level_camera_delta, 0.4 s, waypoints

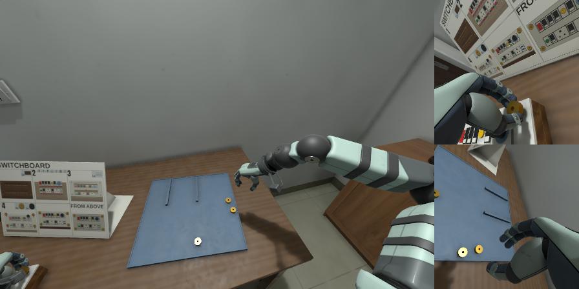R 107 440 347, 0 100 -1, -87 0 49, 35, tips 13 15 104, 20 63 105, 5 63 105, -9 34 56. L -577 551 127, -8 99 7, 64 10 -77, 17, tips 12 -24 104, 20 -53 106, 5 -54 105, -9 -36 47. Base. Camera 1410, 0 59 81, 100 0 0

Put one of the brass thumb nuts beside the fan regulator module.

R500500500500500500501t500500500i500500500m500500500r500500498 L501507500502500503486t501484495i499508498m500508497r500501500 B500500500
